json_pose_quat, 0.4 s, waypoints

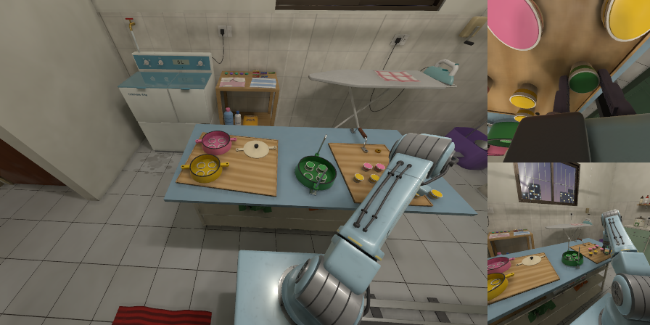R 469 -497 36, -1 0 -100, -85 -53 0, 40. Base. Camera 19 188 674, 67 3 -74, 4 -100 0
{"arm": {"position": [0.469, -0.497, 0.036], "rotation": [0.000, -0.876, 0.483, 0.003], "gripper": 0.040}, "base": [0.000, 0.000, 0.000]}

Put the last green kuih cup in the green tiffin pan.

{"arm": {"position": [0.477, -0.459, 0.064], "rotation": [-0.003, -0.878, 0.479, 0.001], "gripper": 0.037}}
